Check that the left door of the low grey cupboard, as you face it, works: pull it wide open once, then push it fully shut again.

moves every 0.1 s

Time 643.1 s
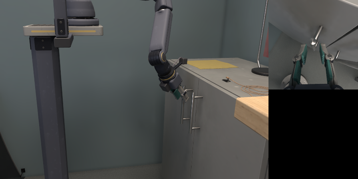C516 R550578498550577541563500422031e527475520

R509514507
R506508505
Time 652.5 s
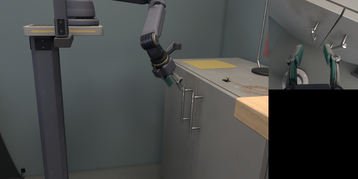C516 R541561490549577540563500422055e522477529

R487480489
R492486493
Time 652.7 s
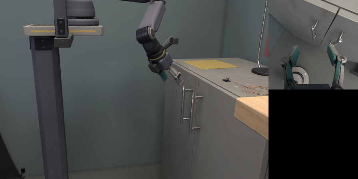C516 R538556487549577540563500422073e523476528

R496494497
hold
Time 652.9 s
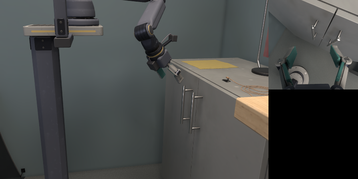C516 R537554486549577540563500422080e523475528

hold
hold
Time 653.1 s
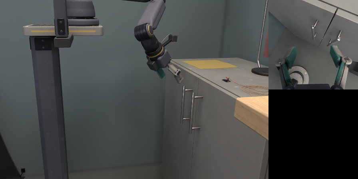C516 R537554486549577540563500422080e523475527

hold
hold
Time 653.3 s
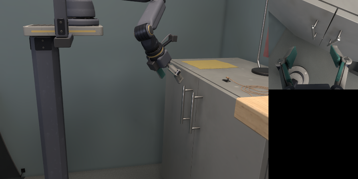C516 R537555486549577540563500422080e523475527

hold
hold
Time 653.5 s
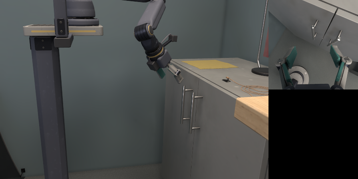C516 R537555486549577540563500422080e523475527

hold
hold
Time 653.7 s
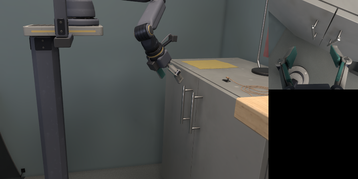C516 R537555486549577540563500422080e523475527

done
